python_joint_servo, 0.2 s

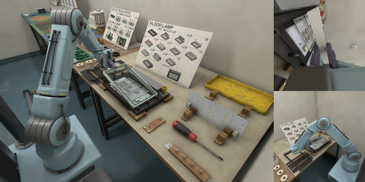R joints -37 38 7 102 -100 135 12, 443 162 99, 0 -97 -25, 0 -25 97, 17. Torso joints 336. Base. Camera 99 -479 499, 48 63 -61, 78 -63 -3
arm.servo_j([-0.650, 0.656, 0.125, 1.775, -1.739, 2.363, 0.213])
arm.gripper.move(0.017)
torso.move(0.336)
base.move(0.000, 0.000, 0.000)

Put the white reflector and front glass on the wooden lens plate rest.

arm.servo_j([-0.630, 0.625, 0.144, 1.779, -1.718, 2.338, 0.223])
arm.gripper.move(0.000)
